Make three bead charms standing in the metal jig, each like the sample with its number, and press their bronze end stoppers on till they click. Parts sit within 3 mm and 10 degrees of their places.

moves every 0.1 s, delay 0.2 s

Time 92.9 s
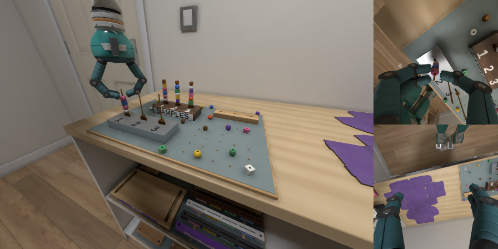C529 R577451258500600500417500555126t500425646i512574647m488574647e618422203 L461523332495600497587506549015t500516629i512485631m488484631e396447308 E534529

L539486496499497500500t500501500e525516526
L549497494499497500500
L554503493500496500500
L556506493500496500500
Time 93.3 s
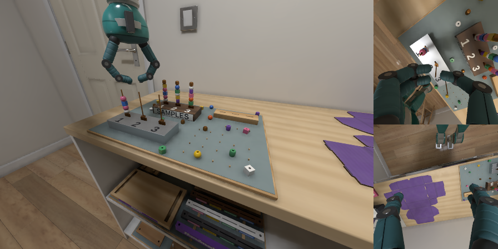C529 R577451258500600500417500555126t500425646i512574647m488574647e618422203 L476516331496600497585505553015t500517629i512485631m488484631e406453318 E534529

L556506493500496500500
L555506493500496500500
L555506493500496500500
L556506493500496500500
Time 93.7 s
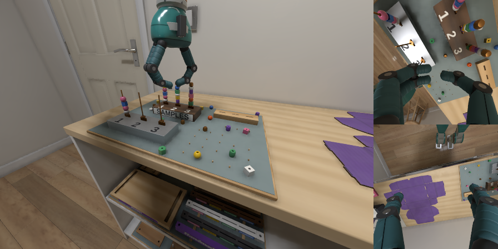C529 R577452258500600500417500555126t500425646i512574647m488574647e618423203 L501519328495600497581506558016t500517629i512485631m488484631e429465330 E534529

L554509493500497500500
L551513493500497499500
L540522495500497499500
L528529497500497499500
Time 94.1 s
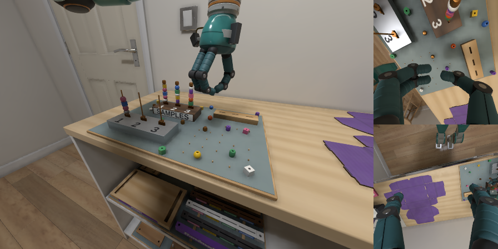C529 R577452258500600500417500555126t500425646i512574647m488574647e618423203 L525523325495600496578506562016t500517629i512485631m488484631e454471333 E534529

L515532498
L505529499501498500500
L500517500
L500505500
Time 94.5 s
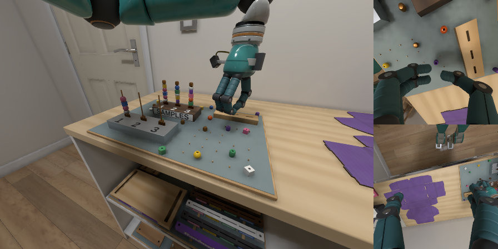C529 R577452258500600500417500555126t500425646i512574647m488574647e618423203 L533536324495600496576506565016t500517629i512485631m488484631e461478331 E534529

hold
hold
L499507501
L498515501
